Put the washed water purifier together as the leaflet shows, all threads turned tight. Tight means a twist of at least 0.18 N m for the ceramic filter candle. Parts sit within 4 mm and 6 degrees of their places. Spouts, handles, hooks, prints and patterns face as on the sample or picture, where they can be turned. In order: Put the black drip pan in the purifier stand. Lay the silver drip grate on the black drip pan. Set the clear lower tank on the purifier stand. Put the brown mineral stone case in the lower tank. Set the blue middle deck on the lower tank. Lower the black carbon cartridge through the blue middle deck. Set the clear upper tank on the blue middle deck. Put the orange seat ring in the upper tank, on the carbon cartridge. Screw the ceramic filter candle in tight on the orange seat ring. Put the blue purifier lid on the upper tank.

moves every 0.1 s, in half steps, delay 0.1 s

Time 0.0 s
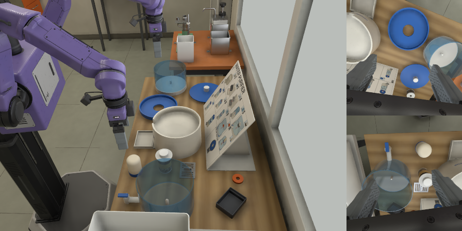C539 R454643402500600500491500600094e382548420 L477628518500600500491500600094e395560531

hold
B504500495
B514500483
B527499466
R507504496 L509504496 B540498451
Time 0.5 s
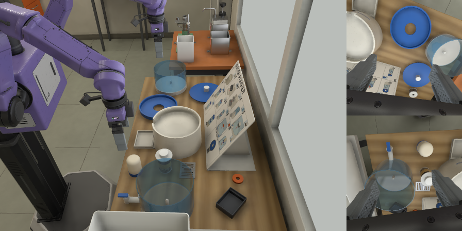C539 R454642399501600500494500600094e383548419 L480627515501600500494500600094e398560530

R508506495 B550497439
L507504493 B556497433
R501502497 B558496429
B557496431
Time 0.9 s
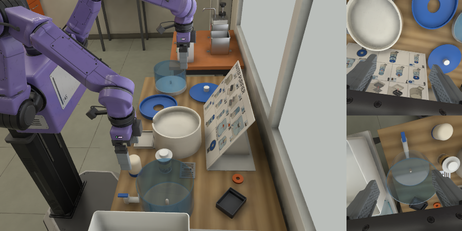C539 R462643379500600500512500599094e393548413 L509628488500600500512500599094e427560520

B552497437
B543498449
B531498461
B518499477
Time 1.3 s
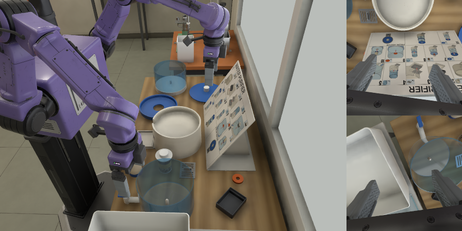C539 R465643359500600500529500596094e403548404 L530629458500600500529500596094e456560503

R493496504 L493494507
R497496507
R499496506
hold
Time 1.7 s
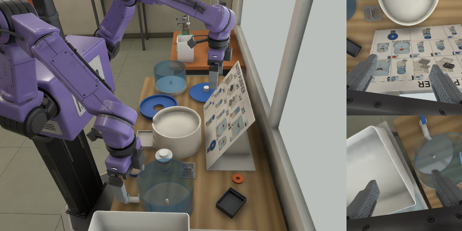C539 R465642357500600500531500595094e406548402 L532628455500600500531500595094e462560499

hold
hold
hold
hold
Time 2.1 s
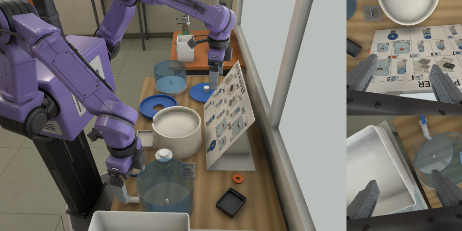C539 R465643356500600500531500595094e406548402 L532628454500600500531500595094e462560499

hold
hold
hold
R513506506501510502460 L499506517500508500484
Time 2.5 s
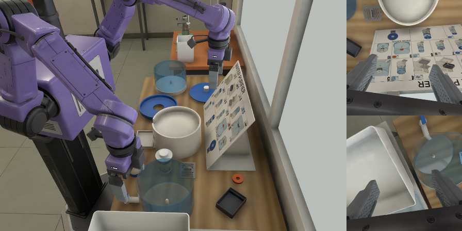C539 R465643357500600500531500595094e405548402 L532628454500600500531500595094e462560499

R527512511501520502460 L498512537501518502500
R545522518502532503460 L497522562501532502500
R558528522501542504472 L499530579502540503500
R565532526502548506500 L501534588502546503500
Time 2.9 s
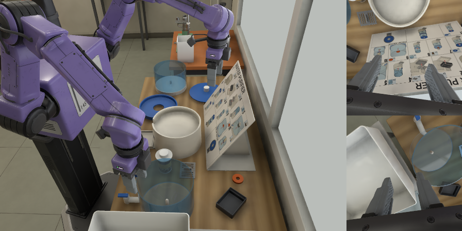C539 R471646359498600501545500589026e412551402 L532631462499600501545500589078e462558504

R566534528503550505500e563532497 L502534590502548503500
R567536525505550504500e557530484 L503532592502548503500
R566536524505550504500e552532480 L503532592502548503500
R566538524505550504500e550532474 L503532592502548503500
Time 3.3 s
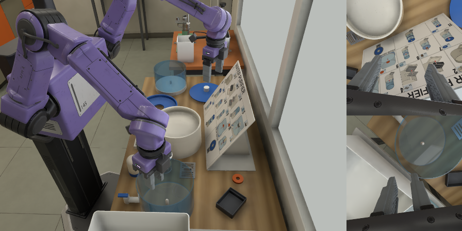C539 R480651363496600503566500575026e420555402 L532636476498600502565500576078e463557513

R567538525505548504500e547534476 L504534593503548501500
R567538525504550502500 L506534592503548501500
R567536525504550502500 L506534592503548501500
R565536526506550501500e545540480 L507532591504548502500
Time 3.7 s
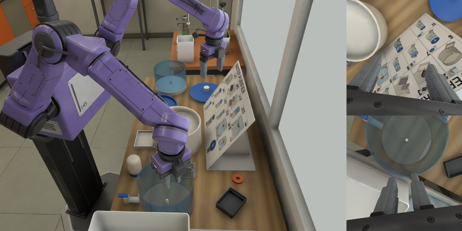C539 R491657367495600507585501553026e429561398 L533641491498600503583500555078e463558524

R567536525506550501500e541540475 L507534591504548502500
R567536525507550500500 L510534592504548502500
R569536524507550500500 L512536590504548502500
R568536527507550500500 L513538589504548499500
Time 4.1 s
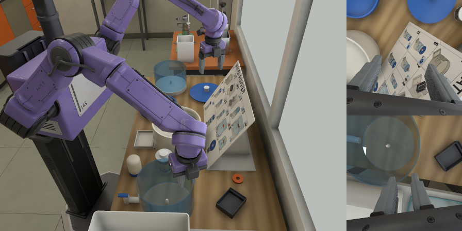C539 R503663371496599512596500527026e436568395 L534647506498600506595500530078e464562536

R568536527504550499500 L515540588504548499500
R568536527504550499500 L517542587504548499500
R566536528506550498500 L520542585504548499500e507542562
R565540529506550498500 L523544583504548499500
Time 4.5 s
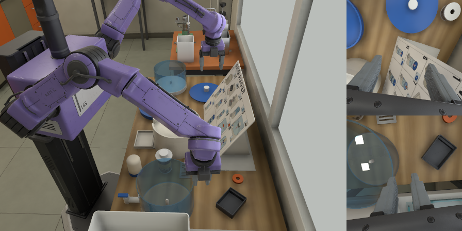C539 R514669376500599516600501498026e443576395 L537654521500600508600500502078e465567546

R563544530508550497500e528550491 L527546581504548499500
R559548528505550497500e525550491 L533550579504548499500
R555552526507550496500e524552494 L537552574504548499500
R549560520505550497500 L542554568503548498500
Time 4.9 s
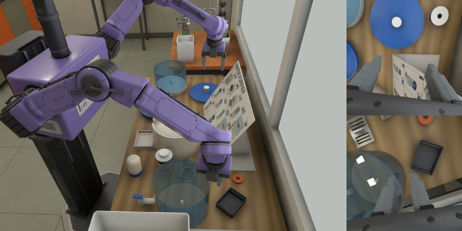C539 R524676381506598519595500470026e449585394 L541662534502600510597500475078e467574555

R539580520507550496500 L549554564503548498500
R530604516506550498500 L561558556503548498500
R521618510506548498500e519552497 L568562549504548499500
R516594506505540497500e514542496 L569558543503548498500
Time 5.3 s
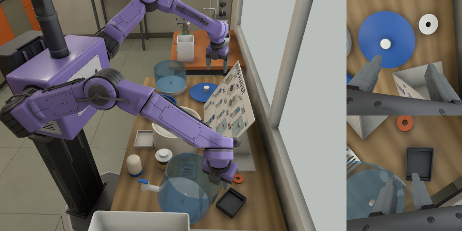C539 R531684383514597519583499444028e452593394 L549671545506599510586500449078e470584560

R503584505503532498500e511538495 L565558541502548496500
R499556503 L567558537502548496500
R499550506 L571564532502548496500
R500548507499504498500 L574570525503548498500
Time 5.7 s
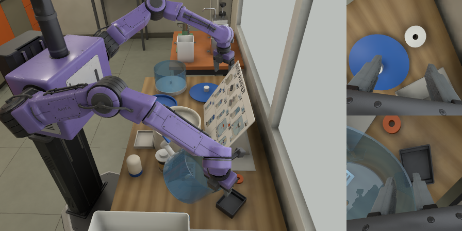C539 R532692383517597519572501431032e453598392 L560681553510599509566500425078e479596558

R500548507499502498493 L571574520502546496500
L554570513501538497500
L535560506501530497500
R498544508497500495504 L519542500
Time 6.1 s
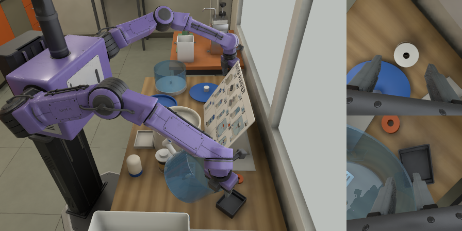C539 R532692383516597520572502430032e454599392 L569692557513599507547500412078e485607553

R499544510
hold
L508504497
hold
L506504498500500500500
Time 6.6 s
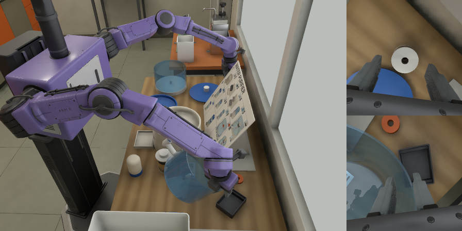C539 R532692383517597519572502430032e454599392 L570695556514599507544500410078e486609552

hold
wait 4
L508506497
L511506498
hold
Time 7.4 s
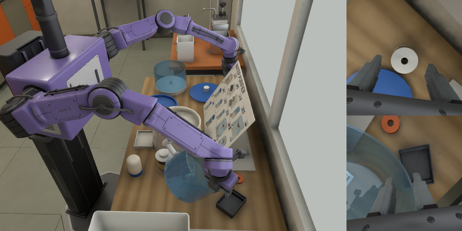C539 R532692383517597519572502430032e454599392 L570695556514599507544500410078e485609552

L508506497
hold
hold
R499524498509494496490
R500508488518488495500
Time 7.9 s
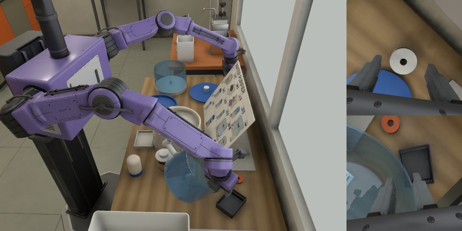C539 R532692383517597519572502430032e454599392 L571695556514599507544500410078e486610551

R498504479526482492500
R498506475527480490490
R496504472525482491490
R494508476523482492490
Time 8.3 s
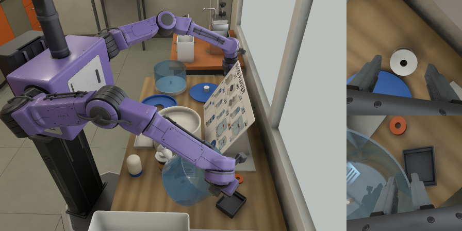C539 R532691382515593535577511437025e453601383 L571696556514599507544500410078e486610551

R492504477522484493490
R491504479520484494490
R488502482518484495491
R485500484514484496492
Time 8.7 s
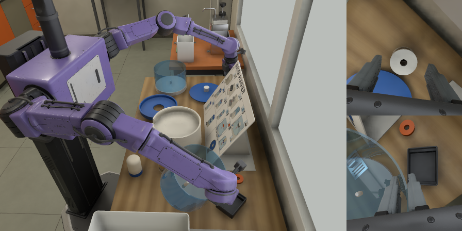C539 R529689379512584552582521447014e451608373 L571695556514599507544500410078e486610551

R481496486511486498494
R478490488506486498494
R475486490504486499495
R474482493503486498500
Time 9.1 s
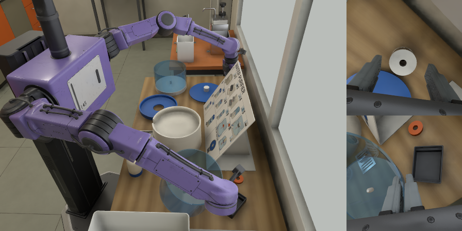C539 R526686377508580560586525455008e449608370 L571696556514599507544500410078e486610551

R472478497502488499500
R471470500500490500500
R468464502497490499500
R468466502497490499500
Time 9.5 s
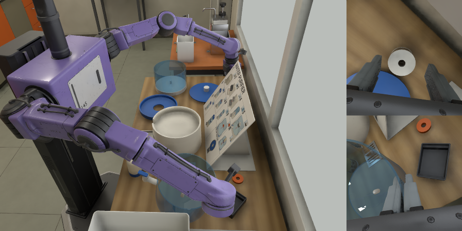C539 R522683376505580560589524461008e447601369 L572696556514599507544500410078e486610551

R471468500496490501500
R474470498496492501500
R482476498
R490486499498496501500
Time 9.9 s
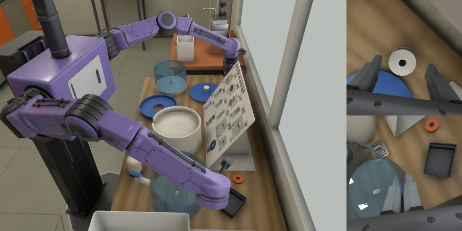C539 R518679376504581558591521464008e446595369 L571696556514599507544500410078e486610551

R496494501
hold
R498498501503500505500
hold
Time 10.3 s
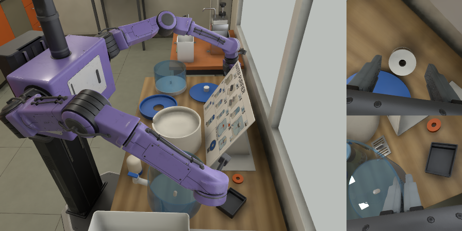C539 R517677376503582557592520466008e445593370 L571696556514599507544500410078e486610551

hold
hold
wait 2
R496498501
R494498502
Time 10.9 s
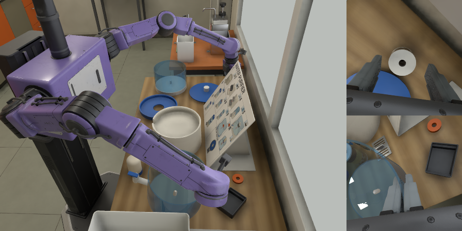C539 R517677376503582558592521466008e445594369 L571696556514599507544500410078e486610551

hold
R496498501501500504500
hold
hold
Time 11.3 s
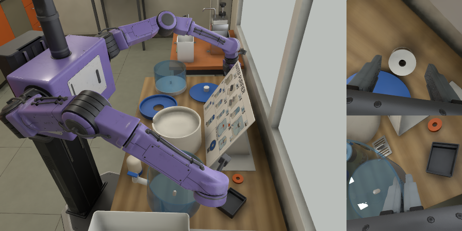C539 R516677376502582557591522466008e445593370 L571696556514599507544500410078e486610551

hold
R488502508497496499500
R480506513494492494500
R472512519490488492500
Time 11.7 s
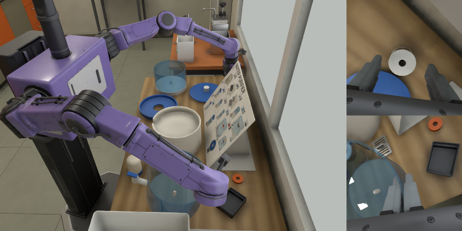C539 R516678377502582557592520466008e445593370 L572696556514599507544500410078e486610551

R465512520489486490500
R463514520486486490500
R463516520486486490500
R464518519487486492500
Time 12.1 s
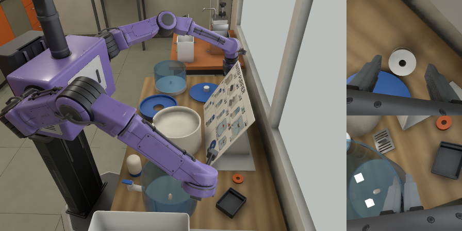C539 R511681380505586551595511472008e443586372 L571696556514599507544500410078e486610551

R469522518488486493500
R477524513
R487524509497494499500
R493516504
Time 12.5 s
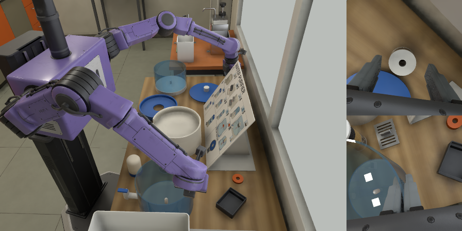C539 R506685382507589545598504479008e442581375 L571696556514599507544500410078e486610551

hold
R497500499
hold
hold
R498500501500502500522
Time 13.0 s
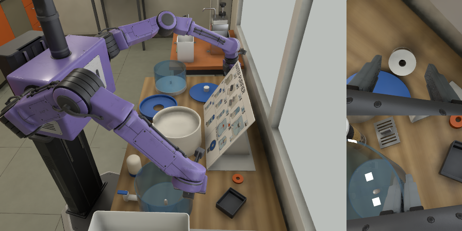C539 R506686383507589545598503479008e442582375 L571696556514599507544500410078e486610551

hold
hold
hold
R500486500e499492510
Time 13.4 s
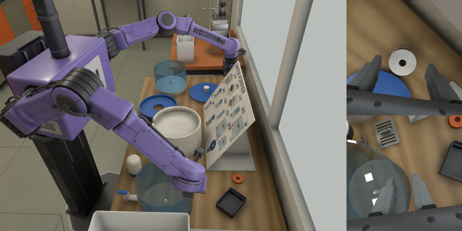C539 R506686383507589545598503478030e442582375 L571696556514599507544500410078e486610551

R500460500
R500432500497496499500
R500412500496492501500
R502418499494482502500
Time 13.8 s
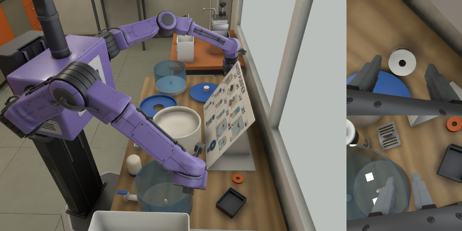C539 R506680383507589545598503479030e440579377 L571696556514599507544500410078e486610551

R508444497491470501500
R513472498489460502500
R519490497488454500500
R519496497487452499500
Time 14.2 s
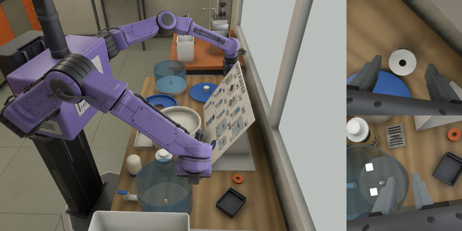C539 R507670382499591540600503496030e439575380 L571696556514599507544500410078e486610551

R519498497487452499500
R521500496486452497500
R523502495486452497500
R522504493487452494500
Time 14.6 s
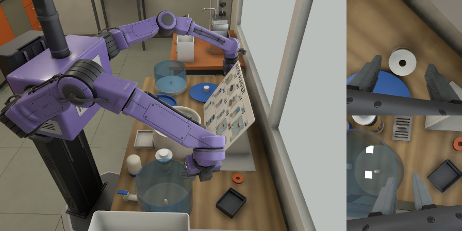C539 R511670382490594532597503523030e443580382 L571696556514599507544500410078e486610551

R522504493487452494500
R522506493488452493500
R521508491488452493500
R521512491490452492500
